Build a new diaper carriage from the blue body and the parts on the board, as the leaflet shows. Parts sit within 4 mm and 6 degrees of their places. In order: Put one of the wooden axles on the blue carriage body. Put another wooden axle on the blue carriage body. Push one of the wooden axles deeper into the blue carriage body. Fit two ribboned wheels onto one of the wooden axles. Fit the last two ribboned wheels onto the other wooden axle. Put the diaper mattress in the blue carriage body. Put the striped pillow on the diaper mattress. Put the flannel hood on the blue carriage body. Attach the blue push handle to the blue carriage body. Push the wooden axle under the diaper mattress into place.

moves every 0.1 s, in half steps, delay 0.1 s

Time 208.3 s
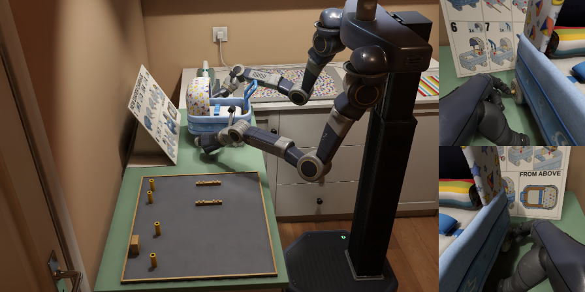C532 R489731685498575433400500504080t515499624i523594625m507594625r490540566l478539560e585704686 L487734633502574567600500497055t515501624i515406625m506456574r490460566l479461559e575706549

hold
Ri501499500
hold
hold
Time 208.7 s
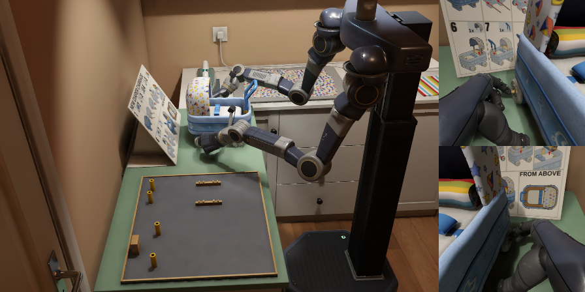C532 R489731685498575433400500504080t515499624i523594625m507594625r490540566l478539560e585704686 L487734633502574567600500497055t515501624i515406625m506456574r490460566l479461559e575706549

Li501500499
hold
hold
Ri501499501 Li501500500
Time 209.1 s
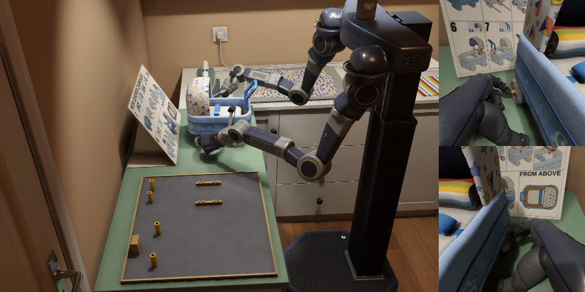C532 R489731685498575433400500503080t515499624i524594625m507594625r490540566l478539560e585704686 L487734633502574567600500497055t515501624i515406624m506456574r490460566l479461559e575706549

Li501500501
hold
hold
Ri501500500
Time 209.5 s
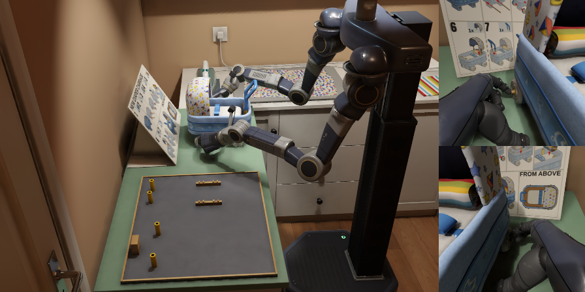C532 R489731685498575433400500504080t515499624i524594626m507594625r490540566l478539560e585704686 L487734633502574567600500497055t515501624i515405625m506456574r490460566l479461559e574706549

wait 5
Ri501500499
L502498500
L504498504
hold
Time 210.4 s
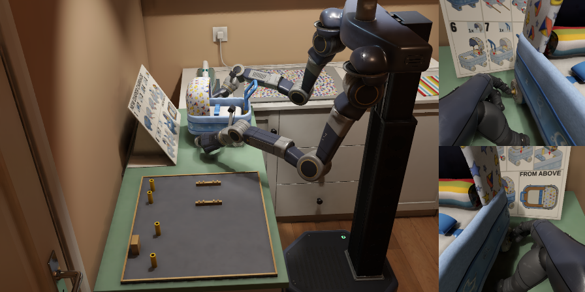C532 R489731685498575433400500503080t515499624i524594625m507594625r490540566l478539560e585704686 L487734633502574567600500497055t515501624i515406625m506456574r490460566l479461559e574706549

hold
Li500501501
hold
Ri501500501
Li501501500
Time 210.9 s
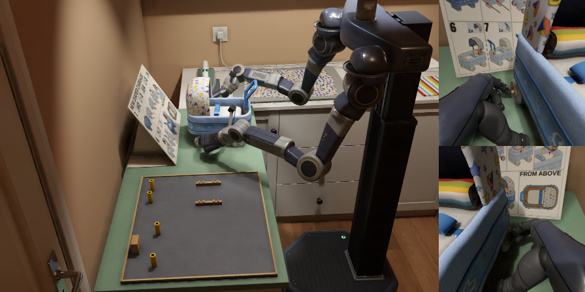C532 R489731685498575433400500503080t515499624i524594625m507594625r490540566l478539560e585704686 L488734633502574567600500497055t515501624i514405626m506456574r490460566l479461559e574706549

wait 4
Li502501500
hold
Ri500500499
hold
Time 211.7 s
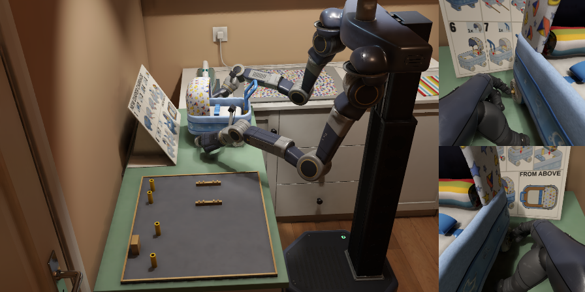C532 R489731685498575433400500504080t515499624i524594626m507594625r490540566l478539560e585704686 L488734634502574567600500497055t515501624i515405625m506456574r490460566l479461559e574706549

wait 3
Ri500500501
hold
hold
Ri501499500
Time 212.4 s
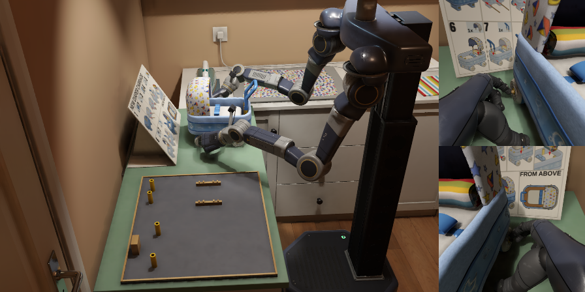C532 R489731685498574433400500503080t515499624i523595625m507594625r490540566l478539560e585704686 L488734634502574567600500497055t515501624i515405625m506456574r490460566l479461559e574706549

Li500501500
hold
Li500501500
hold
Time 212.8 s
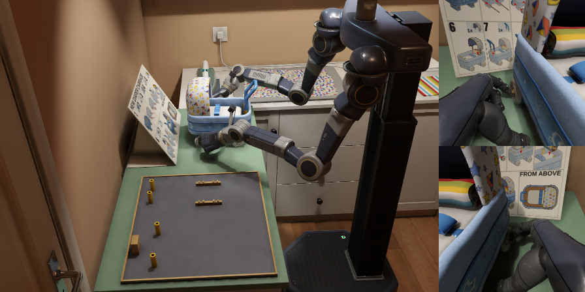C532 R489731685498575433400500503080t515499624i524594625m507594625r490540566l478539560e585704686 L488734634502574567600500497055t515501624i515406625m506456574r490460566l479461559e574706549

hold
hold
hold
hold
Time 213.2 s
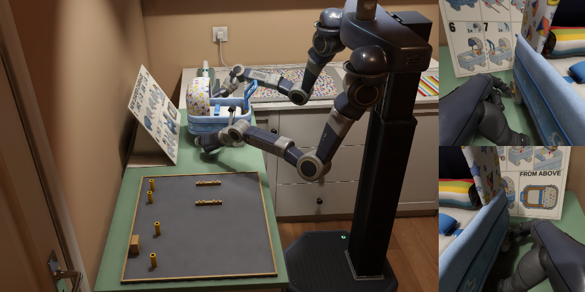C532 R489731685498575433400500503080t515499624i524594625m507594625r490540566l478539560e585704686 L488734634502574567600500497055t515501624i515406625m506456574r490460566l479461559e574706549

R502496502 L502498494
R503488524 L501490474
R505476552 L501480448i499500500
R513466568500496508500 L508468428498500502500i499499500
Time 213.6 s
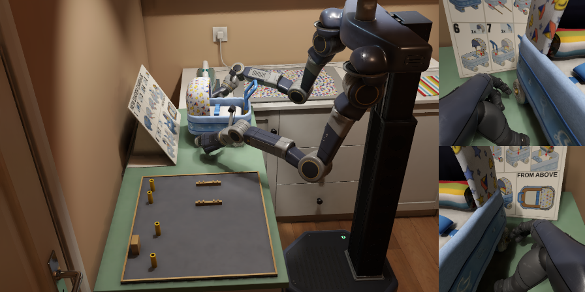C532 R490729689498575433400500503080t515499624i524594625m507594625r490540566l478539560e585703687 L488732630502574567600500497055t515501624i516407625m506456574r490460566l479461559e575706548

R524458573502490516500i499500500 L518460420496500504500
R535458559504486522500 L538452427490500506500
R539462541505484526500 L553448439486500508500
R541466531505484528500 L561446445484498510500
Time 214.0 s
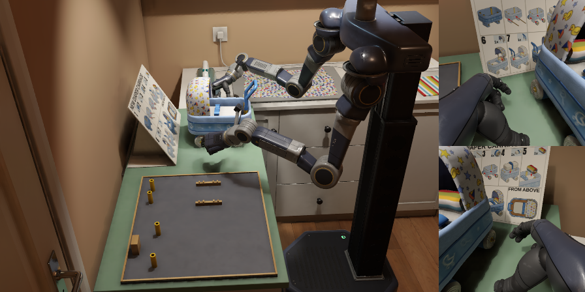C532 R495721703493575434401487495080t515499624i523594625m507594625r490540566l478539560e584699694 L493723614499578563600503497055t515501624i515406625m506456574r490460566l479461559e584709544

R541466531505482528500e516494518 L565446447484498510500
R541466531505482528500e514490522 L565446447484500510500
R541466533505482528500 L565446449482500510500
R539466531505482528500 L563448449482500510500
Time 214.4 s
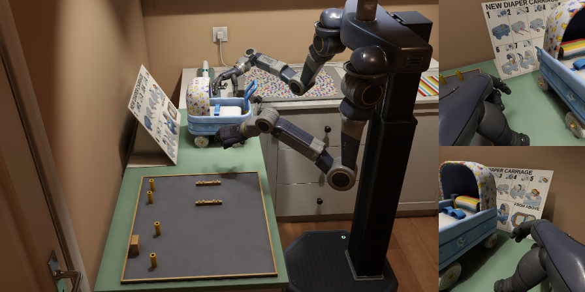C532 R503714711485576436408466481080t515499624i523594625m507594625r490540566l478539560e587698697 L507712602492584553599511498055t515501624i515406625m506456574r490460566l479461559e597712545

R539466531503482528500 L559452451484500508500
R541468531503484528500 L547462461488500506500
R539468529505484528500 L531474475492500504500
R530476523504486520500 L516486486496500502500
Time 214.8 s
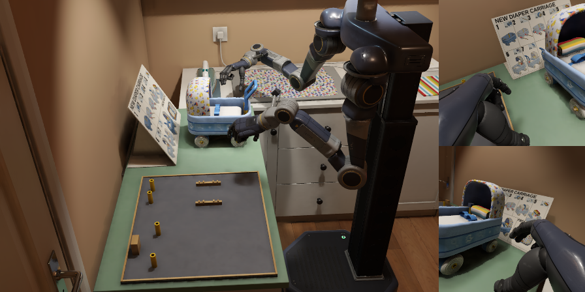C532 R512707718477574436421448469080t515499624i523594625m507594625r490540566l478539560e588695701 L518702593486589544599517497055t515501624i515406625m506456574r490460566l479461559e606712547

R520482514502492514500
R510490506
hold
hold
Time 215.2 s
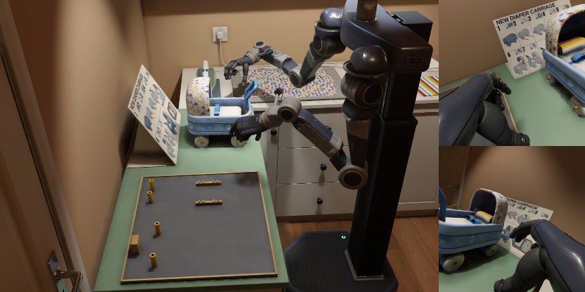C532 R515704721473572436428441464080t515499624i523594625m507594625r490540566l478539560e588692704 L519701592486589543598517497055t515501624i515406625m506456574r490460566l479461559e607712548

hold
hold
hold
hold
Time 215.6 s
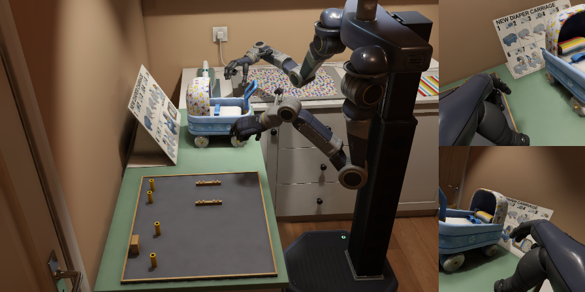C532 R515704721474572436427441464080t515499624i523594625m507594625r490540566l478539560e588692704 L519701592486589543598517497055t515501624i515406625m506456574r490460566l479461559e607712548

hold
hold
hold
hold
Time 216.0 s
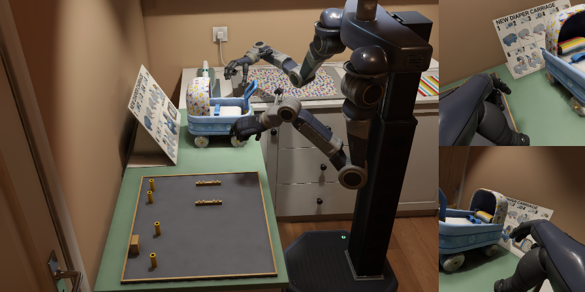C532 R515704721474572436427441464080t515499624i523594625m507594625r490540566l478539560e588692704 L519701592486589543598517497055t515501624i515406625m506456574r490460566l479461559e606712548

done
